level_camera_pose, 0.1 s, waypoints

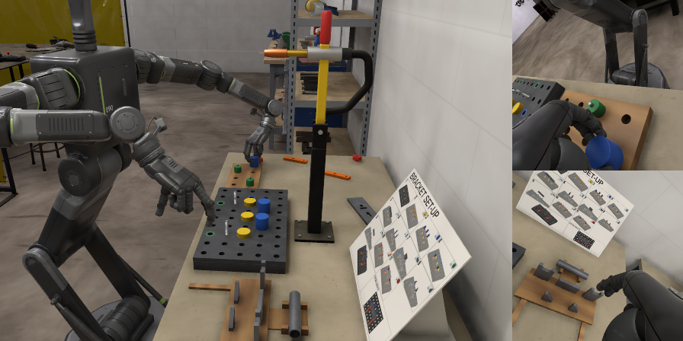R -153 448 821, 0 100 0, 96 0 -28, 96, tips 15 -12 123, 24 105 124, 6 106 125, -10 40 66, -22 39 60. L -7 654 1688, 0 100 0, 68 0 73, 33, tips 15 -22 124, 24 -69 125, 6 -70 125, -10 -40 63, -21 -39 57. Base. Camera 670, 0 39 92, 100 0 0
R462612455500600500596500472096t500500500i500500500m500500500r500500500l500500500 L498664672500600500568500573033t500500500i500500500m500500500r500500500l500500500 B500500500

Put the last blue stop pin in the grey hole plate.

Ri499500500l501500501 L498648667500600500568500573018t502480495i499511497m500508497r500500496l500500498
